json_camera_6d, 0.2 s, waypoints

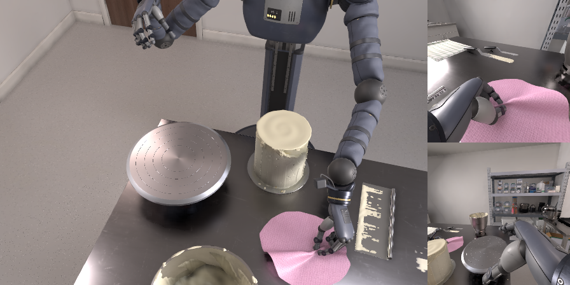R -156 -314 1192, 51 85 12, -45 38 -81, 96, tips 15 -12 123, 21 106 124, 4 106 125, -13 107 122, -28 104 102. L 289 292 1086, -48 75 45, -47 -65 59, 0, tips 18 -39 123, 16 -55 123, 6 -45 63, -10 -43 56, -22 -42 51. Camera 1034, -3 -65 -76
{"right": {"position": [-0.156, -0.314, 1.192], "rotation": [0.736, -0.354, -0.577, -0.450, 0.382, -0.807], "gripper": 0.096, "thumb": [0.015, -0.012, 0.123], "index": [0.021, 0.106, 0.124], "middle": [0.004, 0.106, 0.125], "ring": [-0.013, 0.107, 0.122], "little": [-0.028, 0.104, 0.102]}, "left": {"position": [0.289, 0.292, 1.086], "rotation": [-0.739, -0.077, -0.669, -0.469, -0.655, 0.593], "gripper": 0.000, "thumb": [0.018, -0.039, 0.123], "index": [0.016, -0.055, 0.123], "middle": [0.006, -0.045, 0.063], "ring": [-0.010, -0.043, 0.056], "little": [-0.022, -0.042, 0.051]}}

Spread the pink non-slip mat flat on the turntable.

{"right": {"position": [-0.156, -0.312, 1.191], "rotation": [0.736, -0.353, -0.578, -0.450, 0.383, -0.807], "gripper": 0.096, "thumb": [0.015, -0.012, 0.123], "index": [0.021, 0.106, 0.124], "middle": [0.004, 0.106, 0.125], "ring": [-0.013, 0.107, 0.122], "little": [-0.028, 0.104, 0.102]}, "left": {"position": [0.291, 0.293, 1.089], "rotation": [-0.741, -0.066, -0.668, -0.470, -0.659, 0.587], "gripper": 0.000, "thumb": [0.017, -0.051, 0.119], "index": [0.018, -0.044, 0.119], "middle": [0.006, -0.045, 0.063], "ring": [-0.010, -0.043, 0.056], "little": [-0.021, -0.041, 0.052]}}
